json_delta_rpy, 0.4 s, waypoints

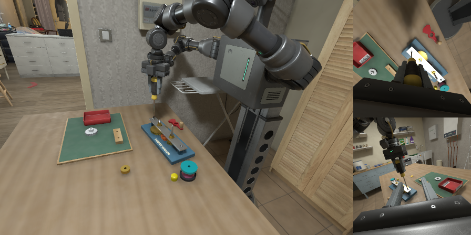R 476 -236 216, 45 89 -4, 89 -45 0, 46. L 510 -21 199, 0 0 -100, -72 70 0, 29. Base. Camera 673 699 462, -32 -82 -47, -94 32 8

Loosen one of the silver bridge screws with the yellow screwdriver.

{"right": {"position": {"x": 0.7, "y": -0.3, "z": -0.3}}, "left": {"position": {"x": 0.6, "y": -3.1, "z": -3.1}, "rotation": {"roll": 0.2, "pitch": 0.5, "yaw": 53.4}, "grip": 0.00}}
